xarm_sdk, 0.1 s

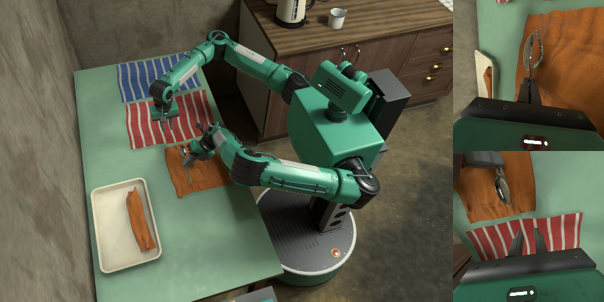R 618 -333 909, 0 3 -100, 100 -2 0, 23. L 577 -177 836, 69 0 -72, -72 -1 -69, 3. Base. Camera 721 729 2139, -20 -56 -80, -95 31 2
right.set_servo_cartesian([617.9, -333.2, 909.2, -179.9, -1.6, 88.7])
right.set_gripper_position(178)
left.set_servo_cartesian([577.2, -177.4, 835.8, -136.1, -0.7, -89.6])
left.set_gripper_position(20)
base.move(0.0, 0.0, 0.0)

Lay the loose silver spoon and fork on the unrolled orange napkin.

right.set_servo_cartesian([617.7, -333.1, 909.5, -179.9, -1.6, 88.7])
left.set_servo_cartesian([576.6, -179.2, 829.4, -136.0, -0.5, -89.6])
left.set_gripper_position(0)
base.move(-0.1, 0.1, 0.0)
